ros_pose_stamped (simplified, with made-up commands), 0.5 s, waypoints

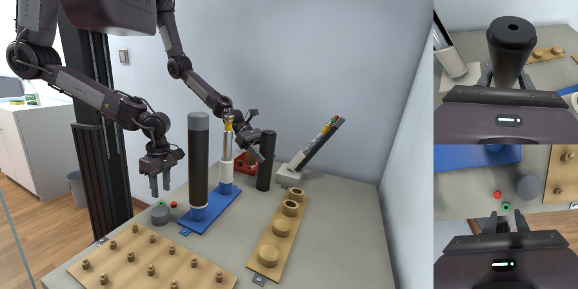R 288 -188 52, 0 0 -100, -26 -97 0, 38. L 589 32 122, 73 -46 -50, -53 -85 0, 53. Base. Camera 617 -699 420, -27 90 -34, 96 29 3
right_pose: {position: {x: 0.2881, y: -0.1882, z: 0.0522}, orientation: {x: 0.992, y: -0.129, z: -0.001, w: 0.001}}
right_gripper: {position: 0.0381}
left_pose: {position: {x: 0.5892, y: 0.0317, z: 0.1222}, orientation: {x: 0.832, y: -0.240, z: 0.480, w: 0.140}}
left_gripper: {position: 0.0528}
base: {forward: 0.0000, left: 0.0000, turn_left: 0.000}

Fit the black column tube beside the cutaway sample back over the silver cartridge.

right_pose: {position: {x: 0.2881, y: -0.1885, z: 0.0522}, orientation: {x: 0.992, y: -0.129, z: -0.001, w: 0.001}}
left_pose: {position: {x: 0.5733, y: 0.0205, z: 0.3086}, orientation: {x: 0.829, y: -0.258, z: 0.473, w: 0.149}}
left_gripper: {position: 0.0426}
base: {forward: -0.0001, left: 0.0000, turn_left: 0.000}
